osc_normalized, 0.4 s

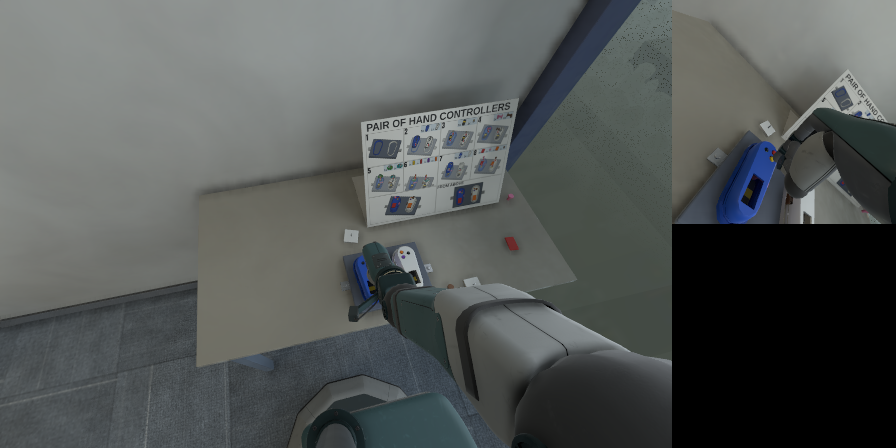R 95 475 93, 6 15 -99, 4 99 16, 0, tips 21 44 80, 17 48 124, 6 44 75. Base. Head 77 60. Camera -45 238 764, 11 48 -87, 98 -22 0

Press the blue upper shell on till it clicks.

[0.007, -0.003, -0.074, 0.240, 0.047, -0.067, 1.00, 0.000, 0.000, 0.000, 0.000, 0.000, 0.000, 0.000, 0.000, 0.000, 0.000, 0.000, 0.000, 0.000, 0.000]
